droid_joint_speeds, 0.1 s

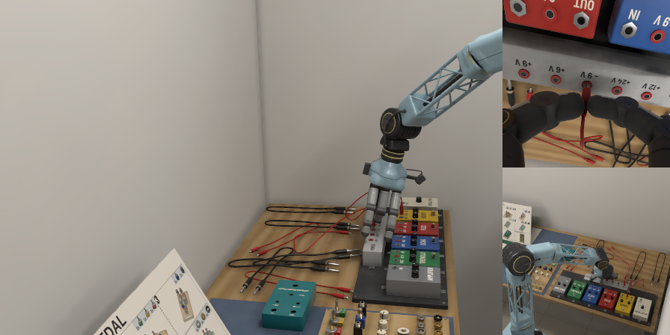R joints -24 17 -47 116 -152 -42 32, 639 -150 91, 24 2 -97, -29 96 -5, 2, tips 0 -14 159, 30 95 176, 0 11 161, -30 95 176. Torso joints 320. Base. Camera 241 1500 722, 41 -87 -27, -91 -41 -5

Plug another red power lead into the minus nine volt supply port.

[0.02, 0.02, 0.02, 0.03, 0.04, 0.04, -0.04, 1.00, 0.000, 0.000, 0.000, 0.000, 0.000, 0.000, 0.000, 0.000, 0.000, 0.000, 0.000, 0.000, 0.000, 0.000, 0.000, 0.00]
